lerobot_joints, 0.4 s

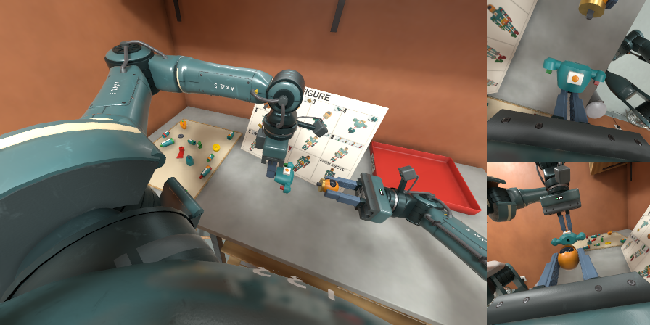R joints 68 3 -97 43 -1 81 -113, 444 128 156, -53 85 8, 85 53 1, 35. L joints 101 64 -100 125 -86 89 2, 365 255 173, -2 2 -100, -84 -53 0, 7. Torso joints 393. Base. Head 47 44. Camera 86 60 525, 49 53 -69, 73 -68 0
{"right_j1.pos": 68.4, "right_j2.pos": 3.0, "right_j3.pos": -97.3, "right_j4.pos": 43.5, "right_j5.pos": -1.0, "right_j6.pos": 80.7, "right_j7.pos": -112.8, "right_grip.pos": 31, "left_j1.pos": 100.8, "left_j2.pos": 64.3, "left_j3.pos": -99.6, "left_j4.pos": 124.6, "left_j5.pos": -85.7, "left_j6.pos": 89.0, "left_j7.pos": 2.1, "left_grip.pos": 6, "t1.pos": 392.8, "forward.pos": 0.0, "left.pos": 0.0, "turn_left.pos": 0.0, "pan.pos": 47.0, "tilt.pos": 43.9}

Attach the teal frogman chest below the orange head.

{"right_j1.pos": 68.3, "right_j2.pos": 2.9, "right_j3.pos": -97.3, "right_j4.pos": 43.2, "right_j5.pos": -1.1, "right_j6.pos": 80.9, "right_j7.pos": -112.9, "right_grip.pos": 0, "left_j1.pos": 98.2, "left_j2.pos": 53.9, "left_j3.pos": -98.4, "left_j4.pos": 119.2, "left_j5.pos": -86.2, "left_j6.pos": 87.8, "left_j7.pos": 7.2, "left_grip.pos": 0, "t1.pos": 395.0, "forward.pos": -0.1, "left.pos": -0.1, "turn_left.pos": 0.0, "pan.pos": 46.9, "tilt.pos": 43.9}
